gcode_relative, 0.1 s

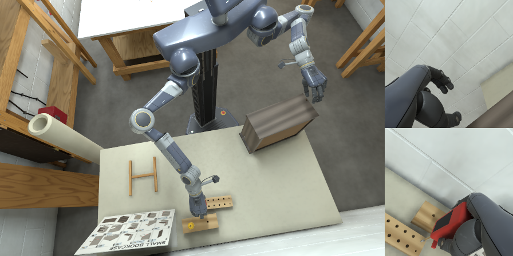R 575 -450 983, 3 5 -100, 92 -39 1, 35, tips 14 22 124, 16 72 125, 3 73 125, -14 65 122, -28 87 110. L 458 230 1198, 51 0 -86, -82 29 -49, 44, tips 15 -17 124, 23 -76 125, 6 -76 125, -10 -41 66, -21 -39 60. Base. Camera 625 -444 2031, -38 15 -91, 52 85 -8

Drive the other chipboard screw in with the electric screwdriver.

T1 G91 G1 X-0.3 Y0.2 Z9.0 A0.0 B0.0 C0.0 S20.2
T2 G91 G1 X0.0 Y0.0 Z0.0 A0.0 B0.0 C0.0 S43.4
